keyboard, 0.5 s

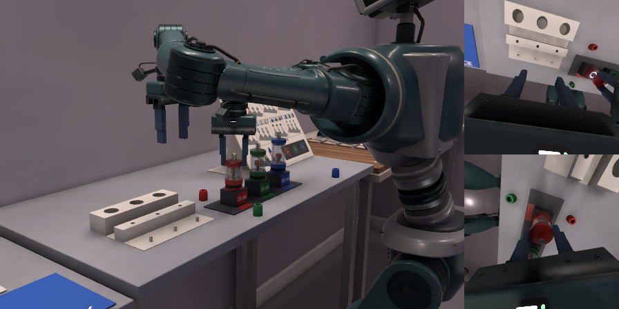R 6 285 1179, 0 100 0, -99 0 12, 43. L -132 190 1023, 0 100 0, 61 0 79, 57. Base. Camera 406, 0 22 98, 100 0 0

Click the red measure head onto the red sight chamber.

R> z15
